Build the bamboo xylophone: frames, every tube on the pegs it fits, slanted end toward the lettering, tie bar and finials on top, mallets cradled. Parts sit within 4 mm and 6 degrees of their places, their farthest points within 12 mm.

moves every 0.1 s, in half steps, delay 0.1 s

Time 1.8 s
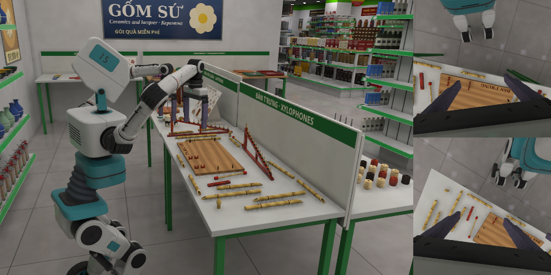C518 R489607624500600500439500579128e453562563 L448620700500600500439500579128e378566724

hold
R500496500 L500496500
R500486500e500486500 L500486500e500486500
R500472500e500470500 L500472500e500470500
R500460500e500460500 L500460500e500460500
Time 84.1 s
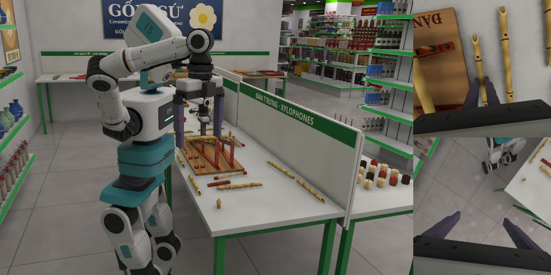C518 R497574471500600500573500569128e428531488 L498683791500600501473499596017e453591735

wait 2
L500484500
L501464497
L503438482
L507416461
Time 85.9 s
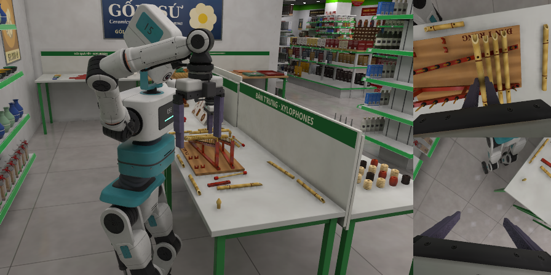C518 R497574471500600500572500569128e428531488 L508653738500600501472499596017e434577731

hold
L500500500
L500502500
L498512501
L499524503499502498500e496510500
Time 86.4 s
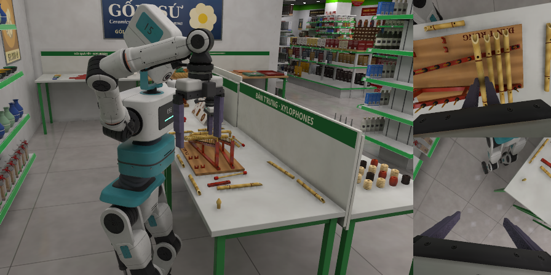C518 R497574471500600500573500569128e428531488 L508654738500600500472500596017e434577731

L501532502e501512502
L500532500500500500500e508506502
L500528500e508504502
L500520500
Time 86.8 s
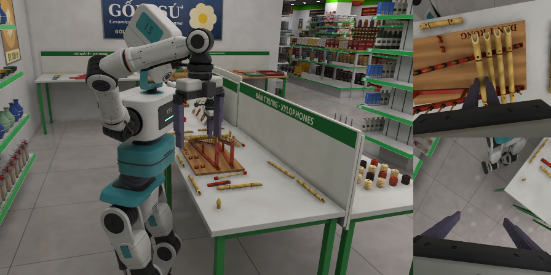C518 R497574471500600500573500569128e428531488 L508661738500600500473500596017e435579732

L499510498
hold
L500500500
hold
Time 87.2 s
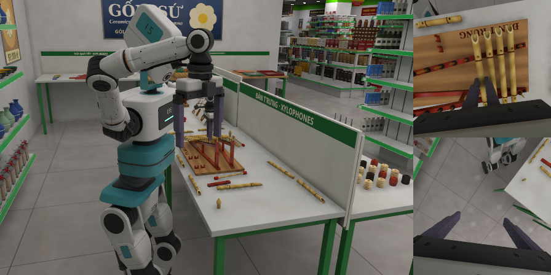C518 R497574471500600500573500569128e428531488 L508663738500600500473500596017e435579732

L500500500500500500510
L500500500500500500505
hold
hold
hold
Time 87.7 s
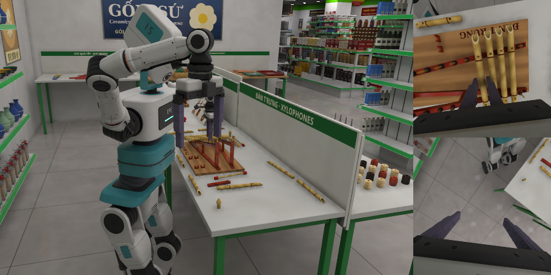C518 R497574471500600500573500569128e428531488 L508663738500600500473500596022e435579732

hold
L500474500500500500503
L503446498500502500506
L511426491500506500500
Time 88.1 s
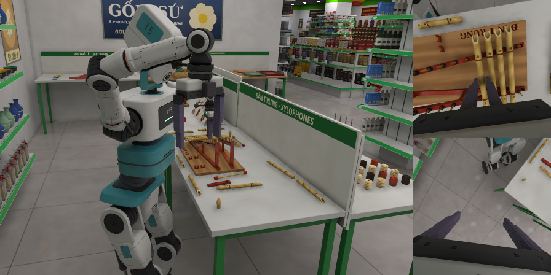C518 R497574471500600500573500569128e428531488 L508657738500600500473500596022e434578731

L527422482500512500500
L555434463501524502500e550504515
L581452445501534502500e584514520
L597472436500540500500
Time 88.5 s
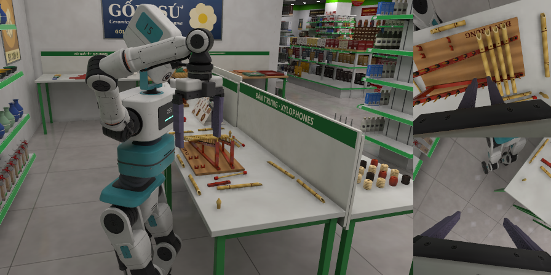C518 R497574471500600500572500569128e428531488 L519642730500600501490499599028e445579734

L602490433500544500500
L603506430502544499500
L603514430502544499500
L603518430502544499500
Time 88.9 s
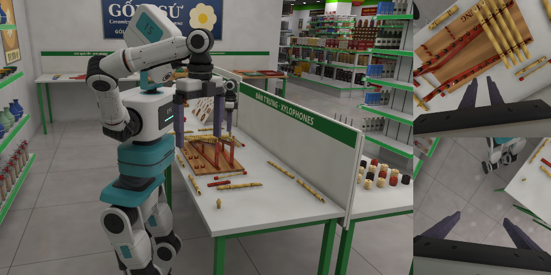C518 R497574471500600500573500569128e428531488 L542643715500600501523499597028e470582734

L601524431502544499500
L601526431501542497500
L600528434501542497500
L600528434501544497500
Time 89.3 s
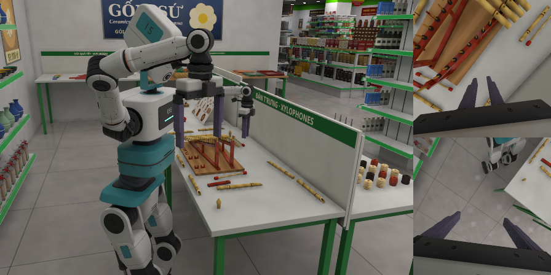C518 R497574471500600500573500569128e428531488 L564648700500600502553499584028e494589726

L602528433501544497500e595516437
L602530433501542497500e588516428
L601532436502542496500e584518418
L597544436501542497500e577514411
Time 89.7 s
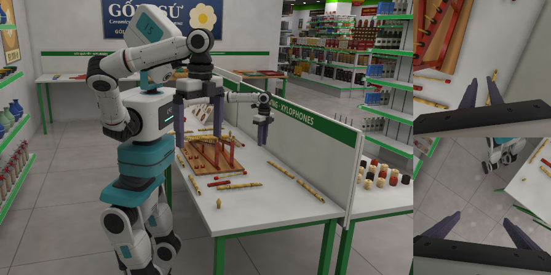C518 R497574471500600500572500569128e428531488 L586655684501600501578498562028e515593709

L595552440500540496500
L580562451501532495500
L560570465502524496500
L537558483502514496500
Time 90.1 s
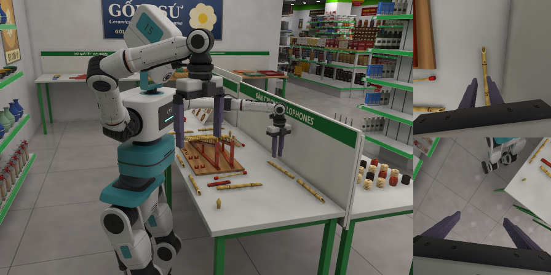C518 R497574471500600500573500569128e428531488 L602668673502600501591498541028e528598688

L517540497501506497500
L506520503
hold
hold
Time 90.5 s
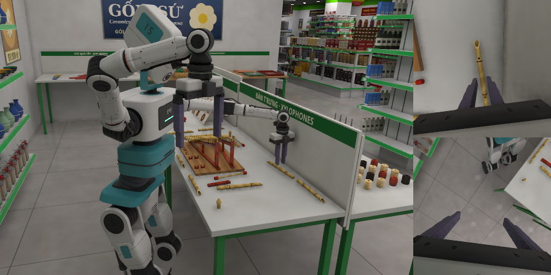C518 R497574471500600500573500569128e429531489 L604674672503600501592497538028e529600684

L501500502
L501502502
L500510500501500497500
L501518497
L502530499
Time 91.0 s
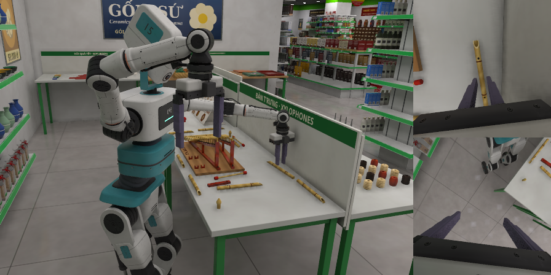C518 R497574471500600500573500569128e429531488 L605675672504600501592496538028e528601685

L502536499
L499530498
L500520500
L501510502
